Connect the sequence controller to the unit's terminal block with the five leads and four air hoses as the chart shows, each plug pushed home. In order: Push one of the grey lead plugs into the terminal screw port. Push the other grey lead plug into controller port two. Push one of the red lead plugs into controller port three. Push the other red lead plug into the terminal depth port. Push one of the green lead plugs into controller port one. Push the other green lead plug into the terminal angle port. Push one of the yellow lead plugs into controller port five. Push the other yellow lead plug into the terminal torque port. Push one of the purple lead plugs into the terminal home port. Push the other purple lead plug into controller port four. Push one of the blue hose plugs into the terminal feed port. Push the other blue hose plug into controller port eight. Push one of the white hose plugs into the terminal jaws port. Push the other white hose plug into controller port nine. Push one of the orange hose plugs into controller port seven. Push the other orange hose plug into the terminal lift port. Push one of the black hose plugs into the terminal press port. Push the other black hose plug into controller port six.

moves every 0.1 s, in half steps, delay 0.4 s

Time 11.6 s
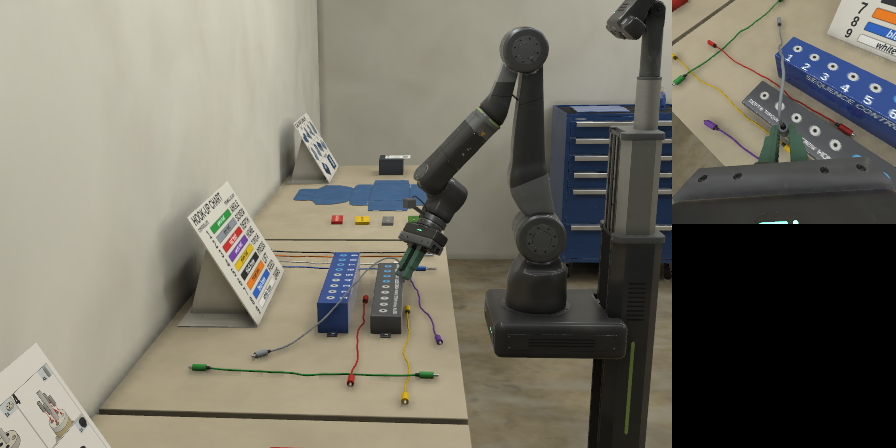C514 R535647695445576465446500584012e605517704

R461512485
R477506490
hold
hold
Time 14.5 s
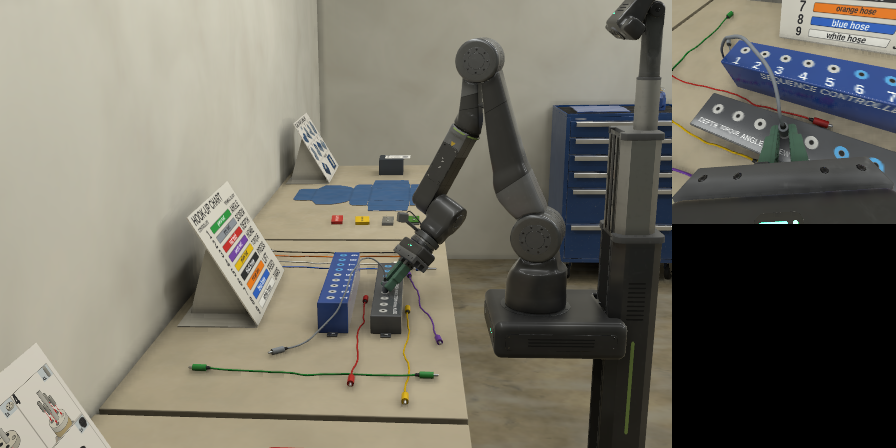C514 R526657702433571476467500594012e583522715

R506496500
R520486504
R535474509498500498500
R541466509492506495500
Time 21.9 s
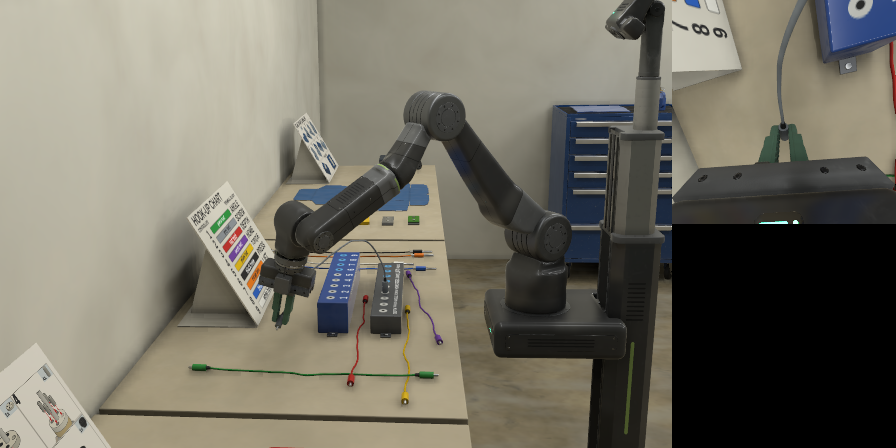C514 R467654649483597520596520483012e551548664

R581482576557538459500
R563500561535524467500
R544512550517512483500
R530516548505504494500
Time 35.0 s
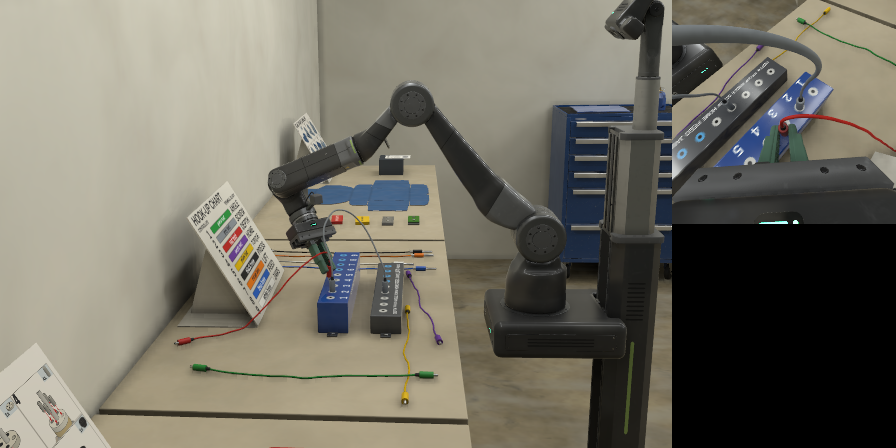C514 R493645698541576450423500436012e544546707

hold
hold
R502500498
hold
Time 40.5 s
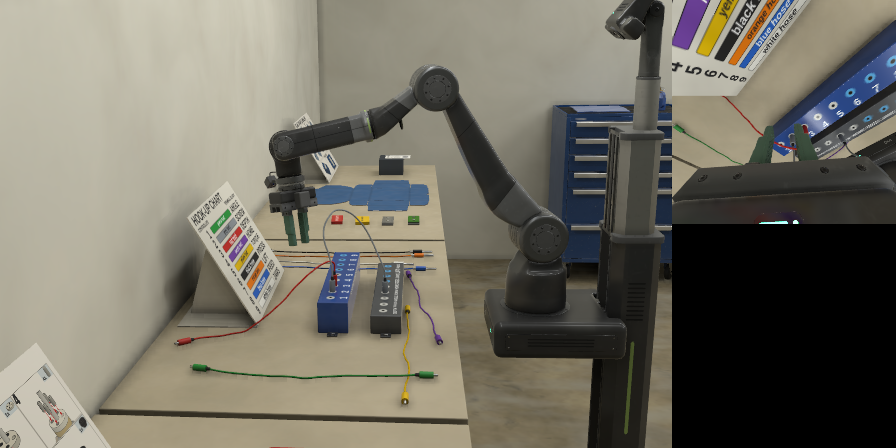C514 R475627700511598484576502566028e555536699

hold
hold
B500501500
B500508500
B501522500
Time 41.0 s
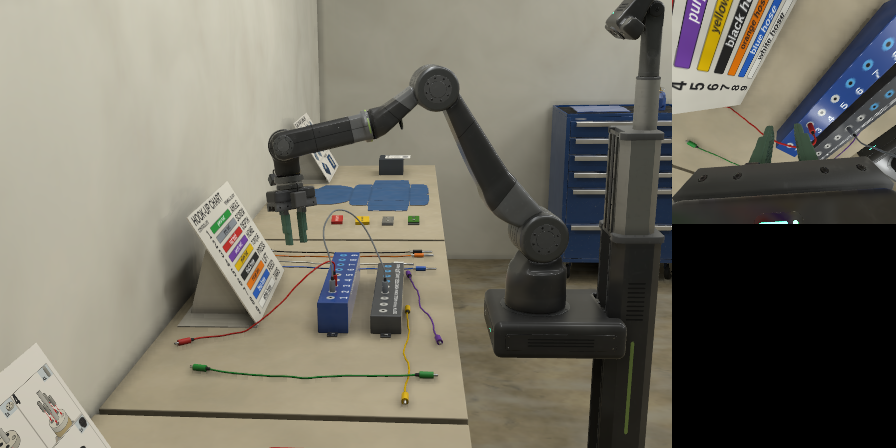C514 R474627700509599486582500557028e555536698

B503538500
B504550500
B504556501
B503556501
B503551500
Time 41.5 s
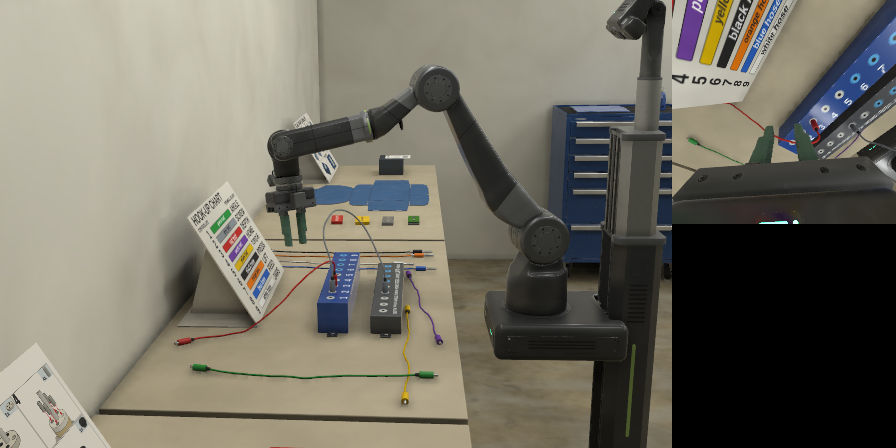C514 R473627695509599486582501557028e554536694

B503542500
B502529500
B500513500
hold
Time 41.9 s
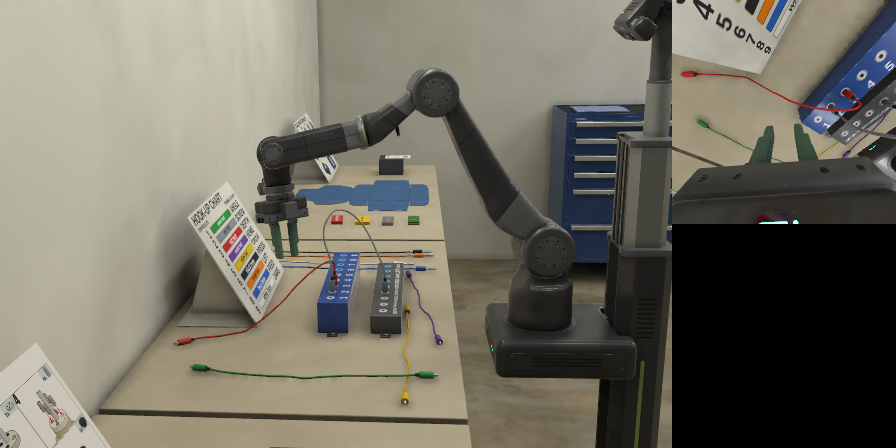C514 R469627670509599486582500557028e551536671

hold
hold
hold
hold
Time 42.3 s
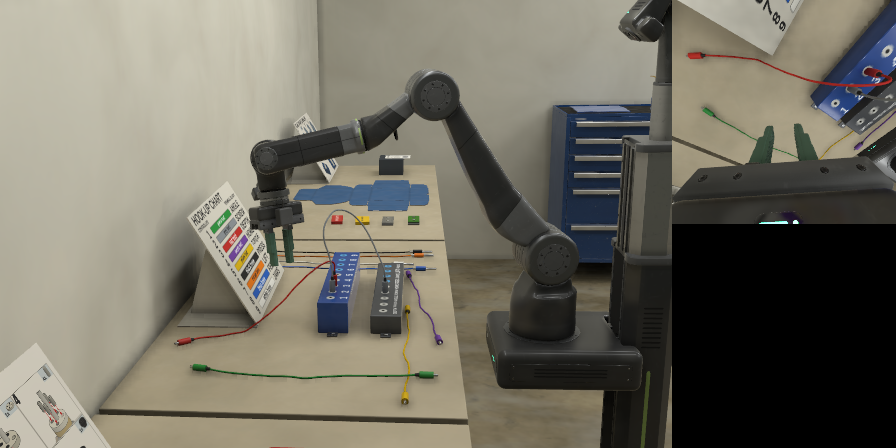C514 R468627660509599486582500557028e549536658

hold
R480512496502516504496
R453526490503536508500
R430538484503558512500
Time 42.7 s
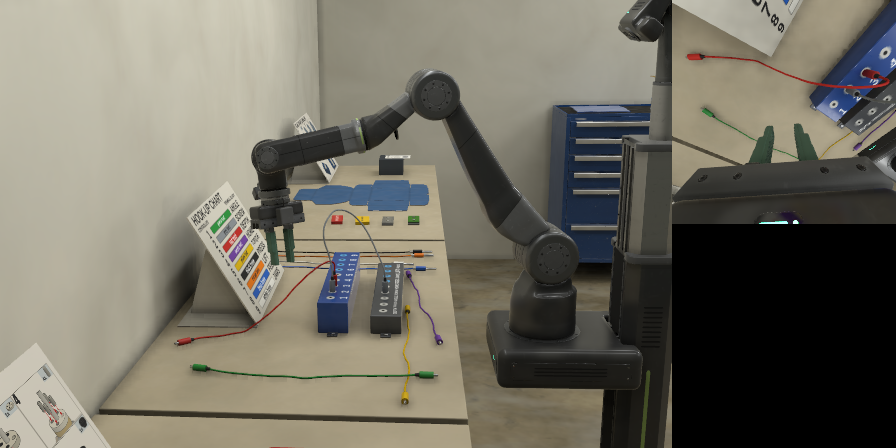C514 R468627661509599486582500557028e549536659

R418544479503574516500
R412546477499582518500
R410544479493586519500
R408544481490586521500
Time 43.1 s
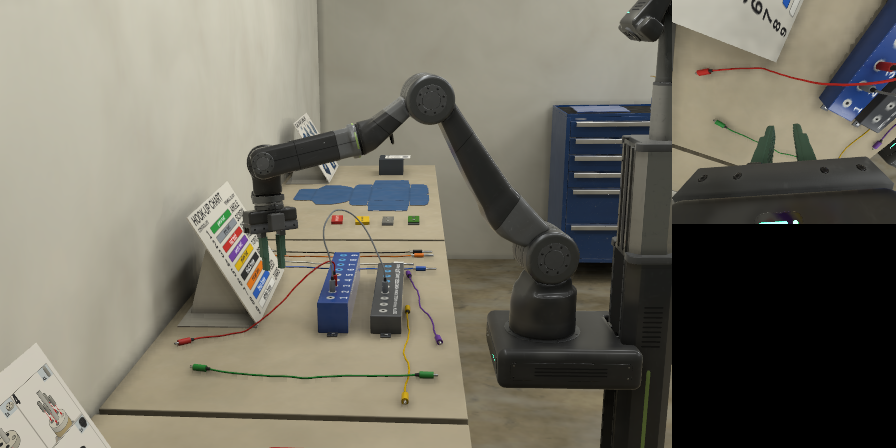C514 R461631659504599486591503542024e547538658

R410546479486586523500
R412546477482584524500
R412546479476582524500
R417544487472578524500
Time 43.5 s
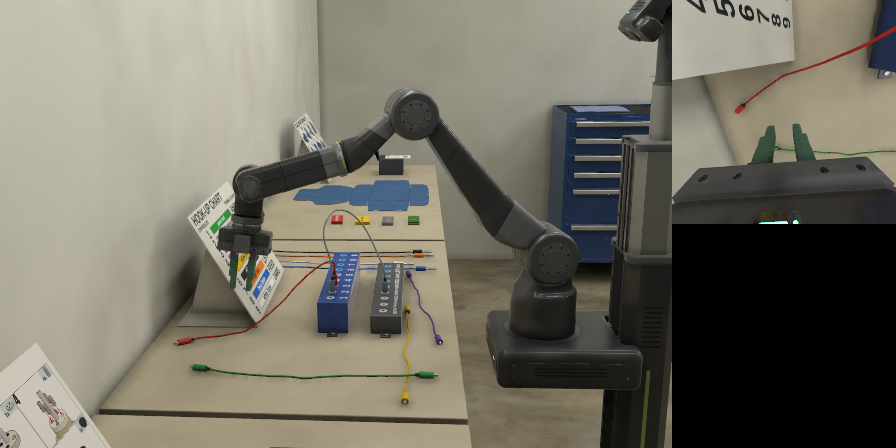C514 R442641655484598489598514483024e538546655

R426542498470572523500
R447536512475556518500
R468532523483536513500
R485516517491518509500
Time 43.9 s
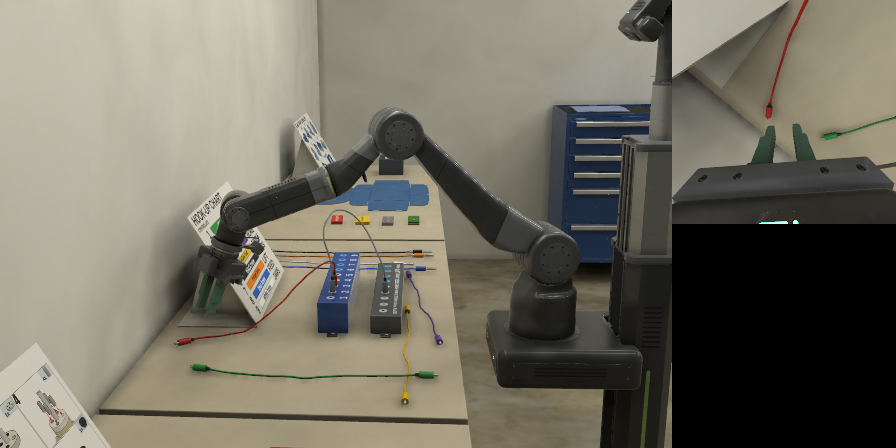C514 R423651650463592491567520428024e530555651

hold
R502498502
R502498502500500500500
R502502502
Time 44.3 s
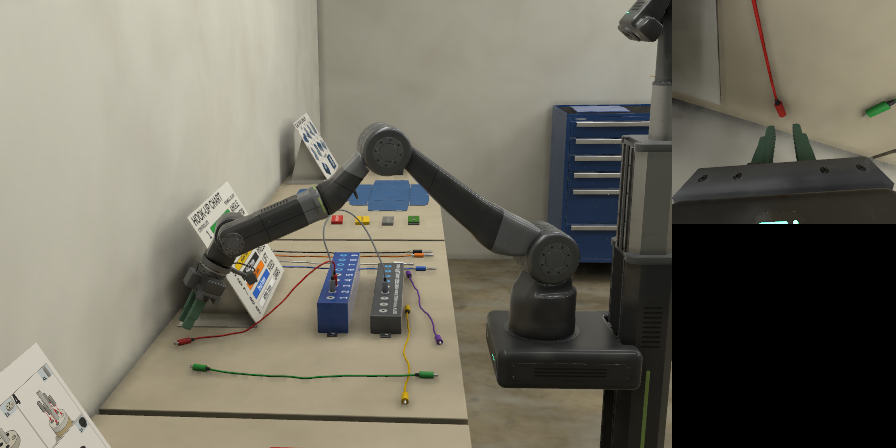C514 R413659653450586493536513407024e524563651

R500522506
R499544510
R497548510500502500500
R500536504
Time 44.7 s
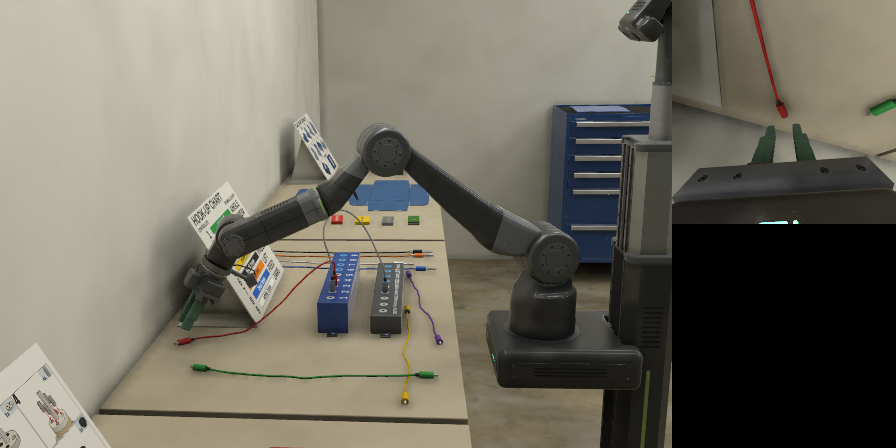C514 R413659653449586492534512407024e524563651

R502518502500500500500
hold
hold
hold
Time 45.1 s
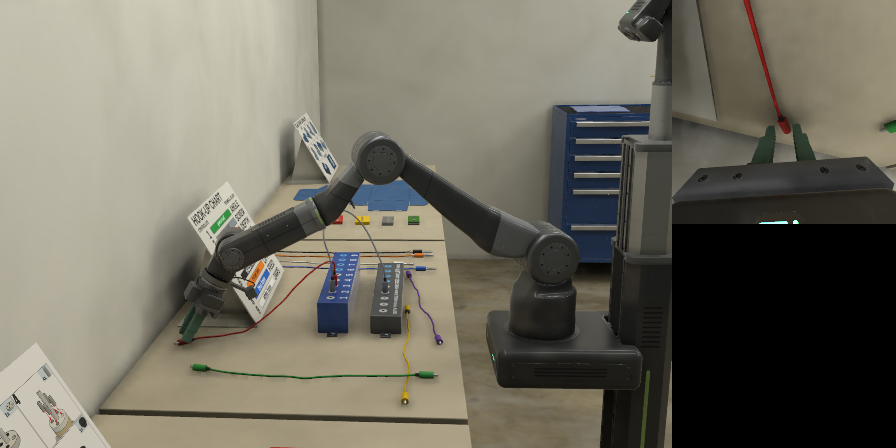C514 R412668654449586493534512407024e521567652

R502500502500500500476
hold
hold
hold
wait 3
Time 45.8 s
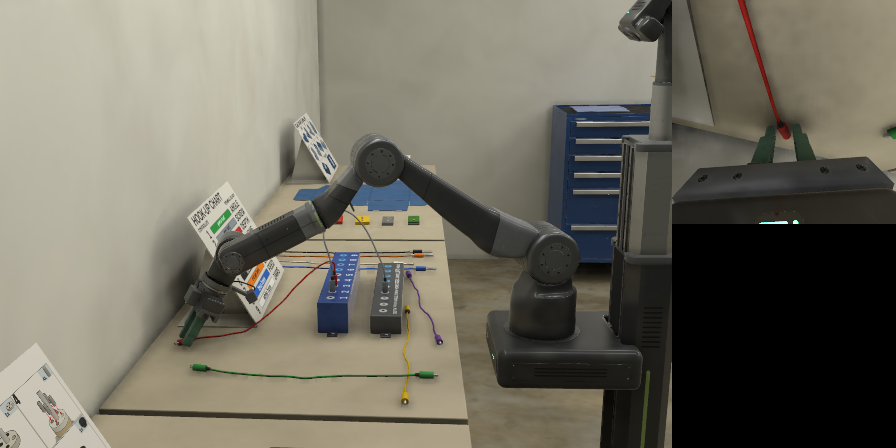C514 R412669654449586492534512407024e520569652

hold
hold
hold
R502474498502496500500
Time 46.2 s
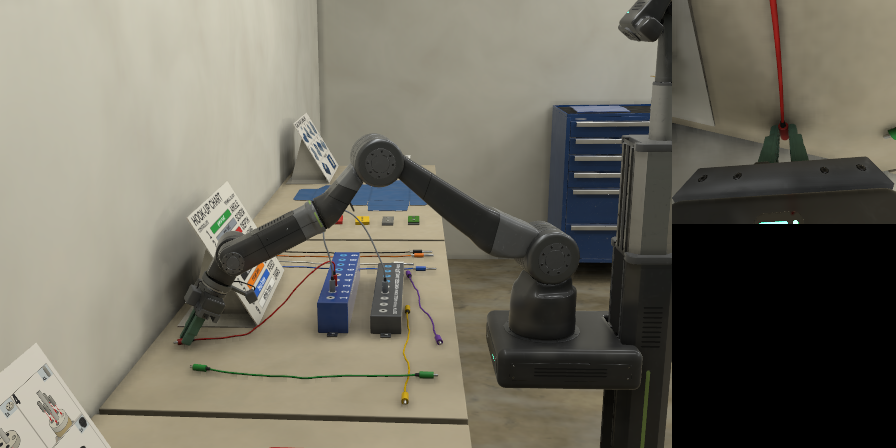C514 R412669654450586493534512407013e520569652

R504448496506488502500
R509434483519464507500
R516438473531440510500
R521438466539426513500
R527438468543420515500
R536436475545418516500
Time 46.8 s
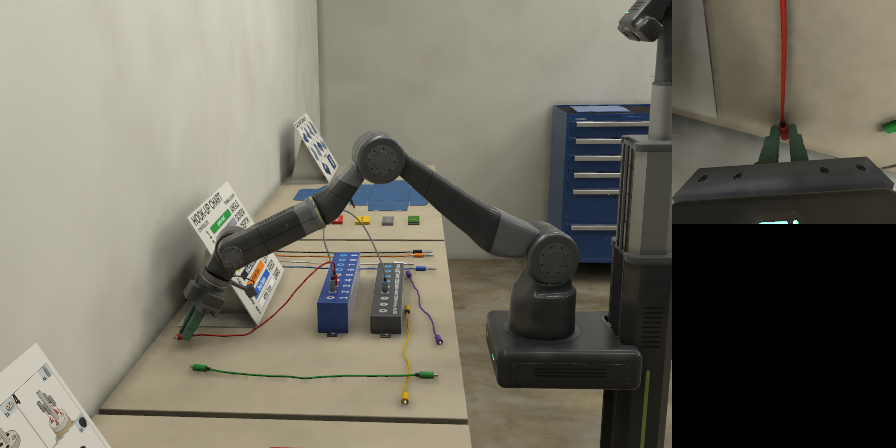C514 R412664654450586492538514408013e522566652

R541434481545420516500
R545432486545420516500
R550432492546420518500
R556428499546420520500
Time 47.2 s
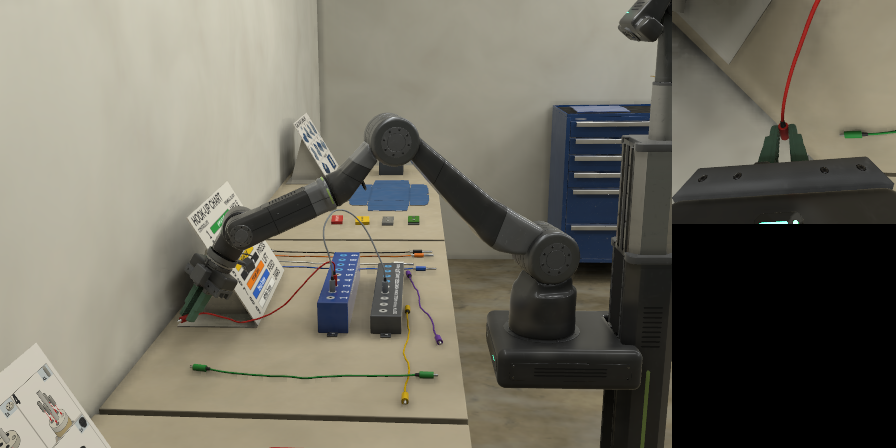C514 R416651647447584489573540445012e529556650

R562426503546422522500
R569426508546424522500
R575426512546426524500
R582428515542430527500
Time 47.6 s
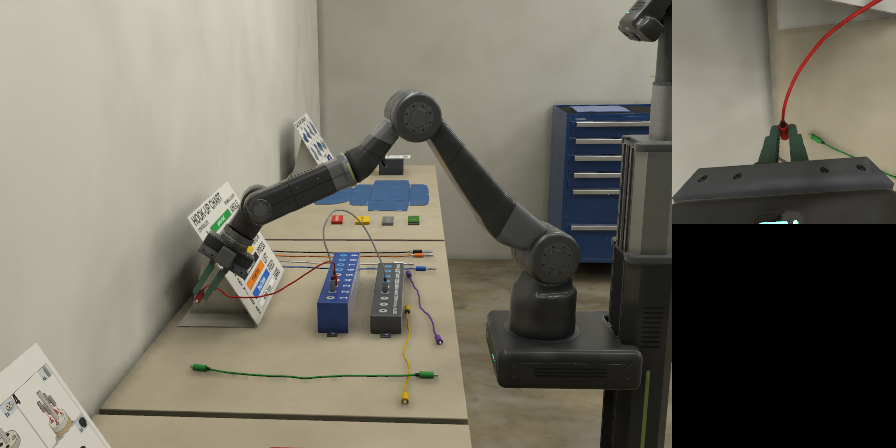C514 R426637644443581484581558509012e540544651

R590432517540434527500
R598440520538438527500
R606448521535440529500
R616460521531448530500
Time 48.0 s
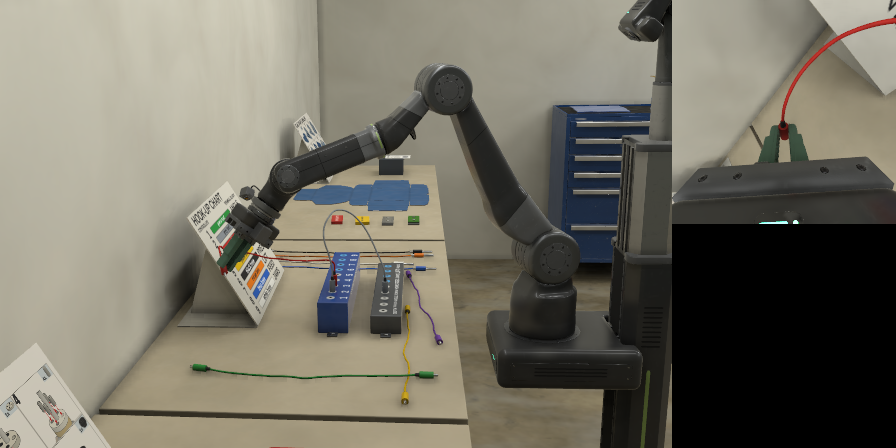C514 R440622646440577478548556567012e557532655

R624474518526456528500
R628494516518464525500
R628512518512472521500
R624532518507480517500
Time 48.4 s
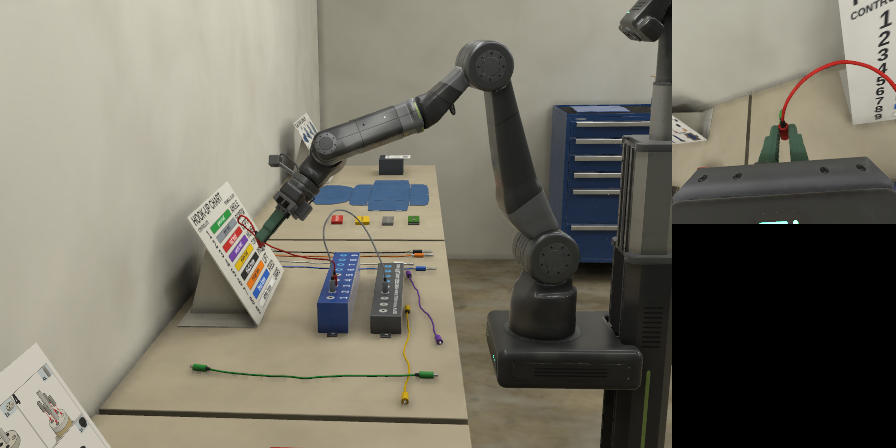C514 R460609650436571470499539592012e579521660

R620548518503486514500
R610562521501490512500
R603570528501494510500
R595580536501496508500
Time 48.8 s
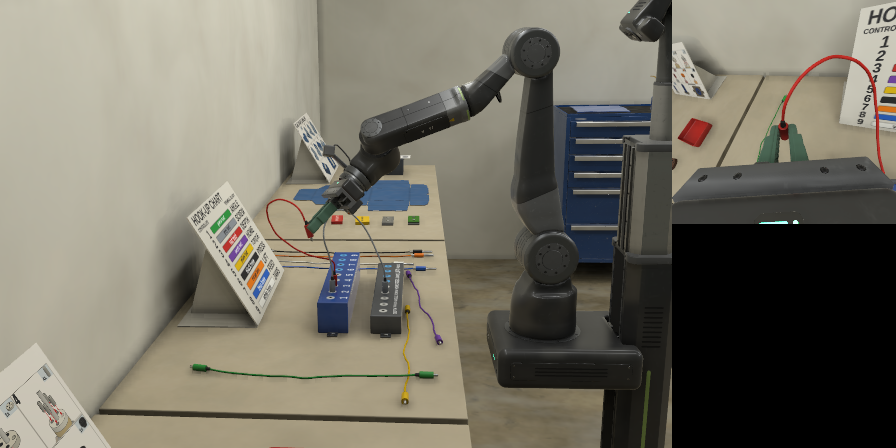C514 R486607653432562462469522592012e603516663

R590584545501496508500
R579588554505496510500
R567590557507494511500
R549588554511492511500
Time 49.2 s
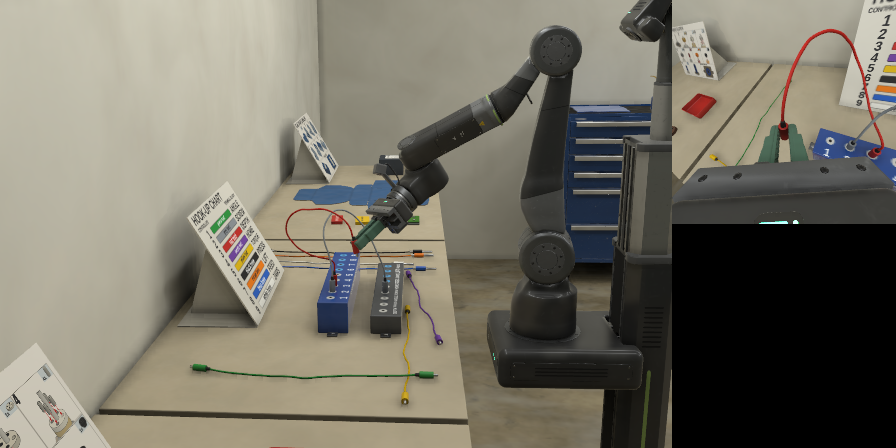C514 R508617657429557458460517590012e612516663

R530580546513492511500
R501560518513492509500
R475538494508494505500
R462522479
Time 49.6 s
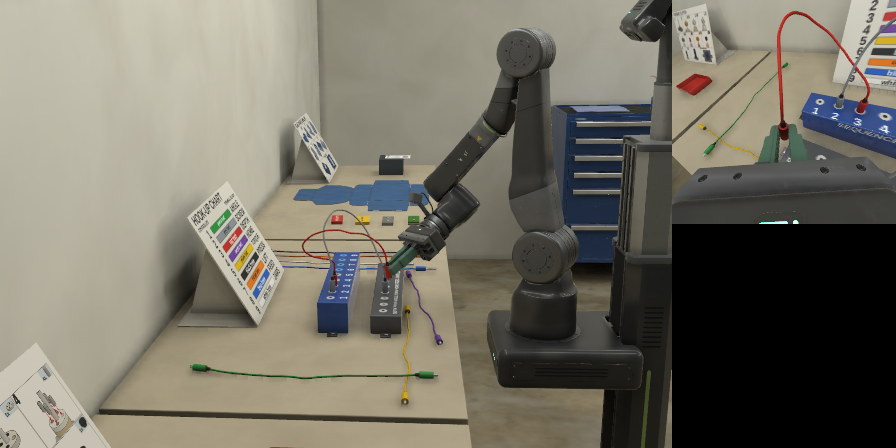C514 R528637669426552457456511589012e596518675

R464514479502500502500
R479506486
hold
hold
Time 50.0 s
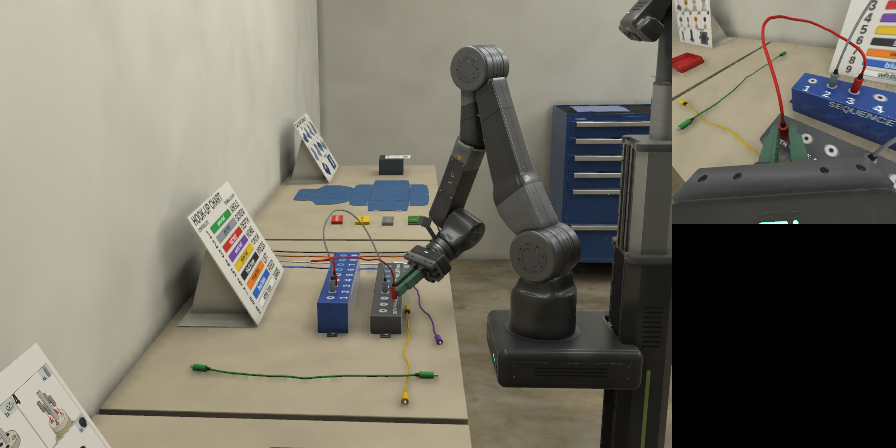C514 R529650674425550457451501587012e578526695

hold
hold
hold
R500500500
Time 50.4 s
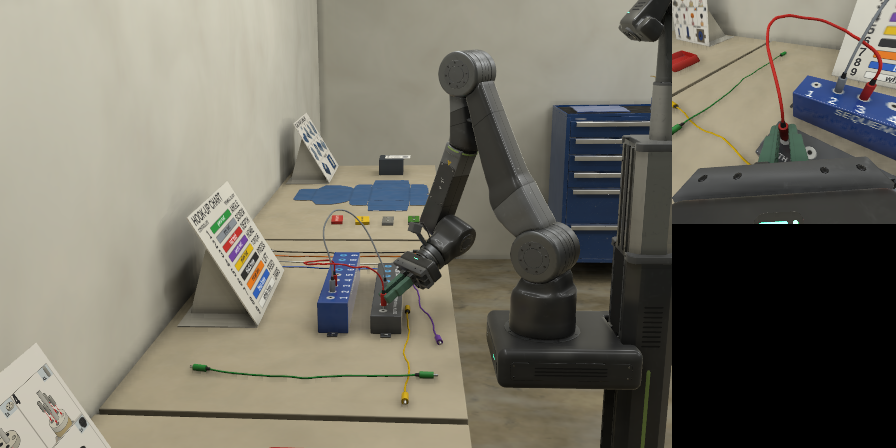C514 R524652671425550457451500587012e573528695

hold
hold
R500500498
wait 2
R500502500
R498506498
R498512498
R500516498
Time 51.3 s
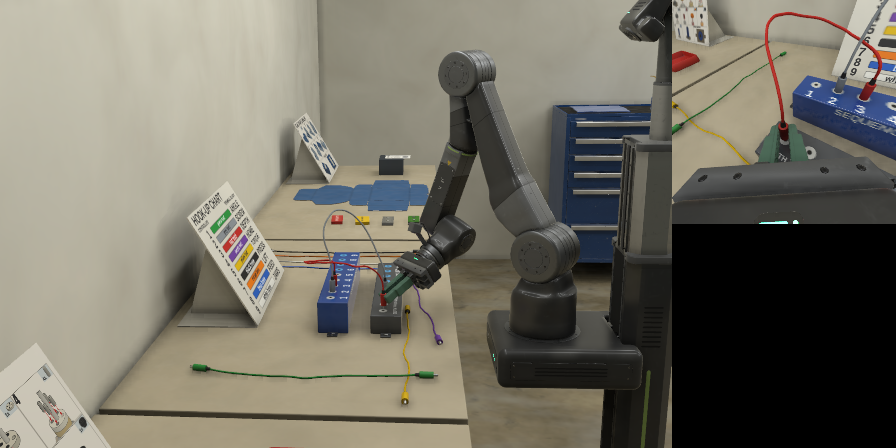C514 R523652671425550457451500587012e573529695

R502520500
R502524500
R502520500
R502514500
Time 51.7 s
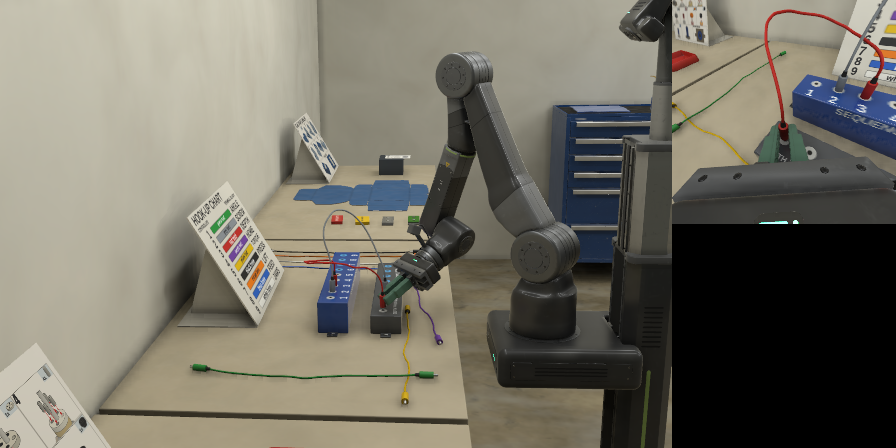C514 R523654671425550457451500587012e571530697

R500506500
R500498500
hold
R502496500
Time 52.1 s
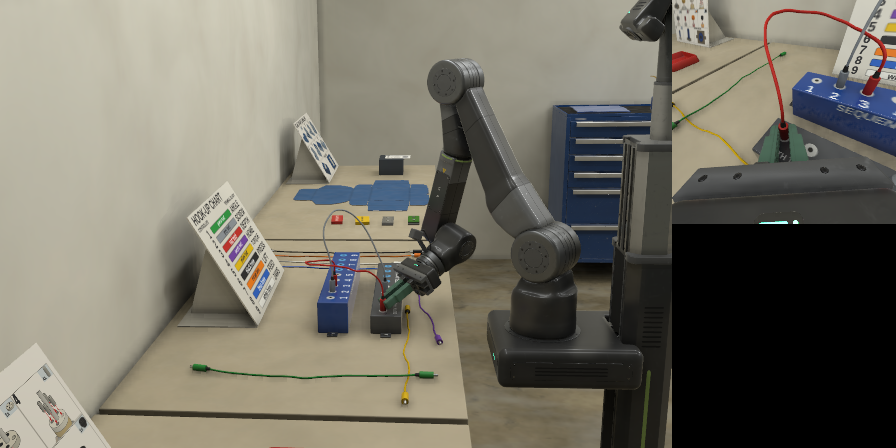C514 R523656671423548457451500587013e567534702

hold
hold
R502496500500500500515
R502496500500500500507
